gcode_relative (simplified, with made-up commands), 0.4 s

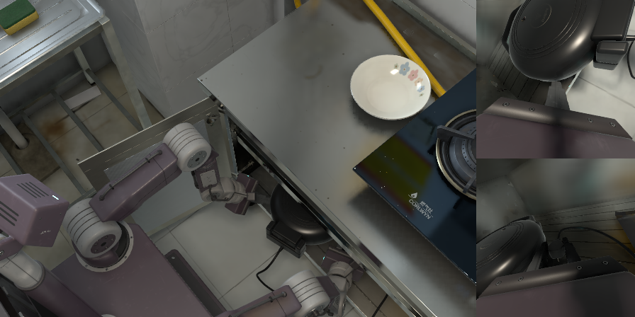R 636 -130 78, 80 47 -38, 45 -88 -14, 35. L 519 122 72, 56 -21 -80, -82 -31 -49, 0. Camera 81 -485 1729, 25 41 -88, 77 -63 -8

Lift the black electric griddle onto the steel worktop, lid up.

T1 G91 G1 X-34.5 Y-4.2 Z1.0 A-0.1 B2.6 C-1.7 S25.0
T2 G91 G1 X-27.8 Y-1.5 Z5.5 A-0.2 B2.4 C-1.5 S0.0
